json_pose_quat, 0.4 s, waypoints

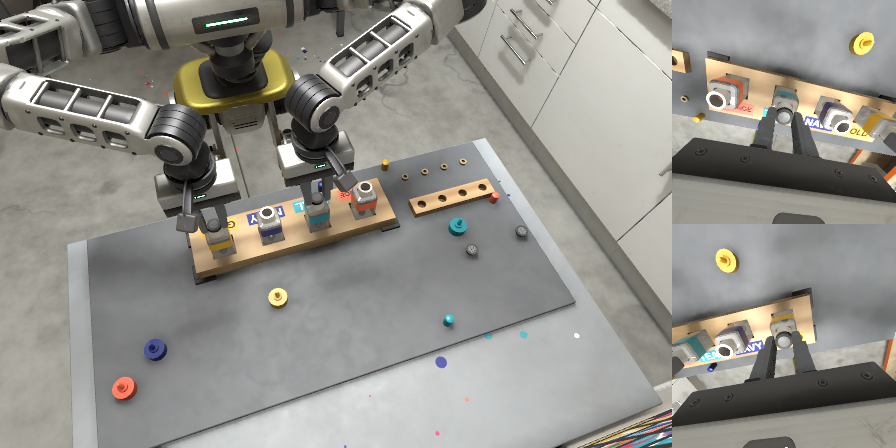R 433 -109 124, 0 0 -100, 1 -100 0, 23. L 431 71 124, 0 0 -100, 1 -100 0, 23. Base. Camera 869 -47 763, -50 18 -85, 31 95 2
{"right": {"position": [0.433, -0.109, 0.124], "rotation": [0.001, -1.000, -0.005, 0.001], "gripper": 0.023}, "left": {"position": [0.431, 0.071, 0.124], "rotation": [0.001, -1.000, -0.007, -0.001], "gripper": 0.023}, "base": [0.000, 0.000, 0.000]}

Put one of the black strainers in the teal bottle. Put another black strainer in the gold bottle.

{"right": {"position": [0.433, -0.109, 0.121], "rotation": [0.002, -1.000, -0.005, 0.000], "gripper": 0.038}, "left": {"position": [0.430, 0.071, 0.122], "rotation": [0.000, -1.000, -0.007, -0.001], "gripper": 0.034}}
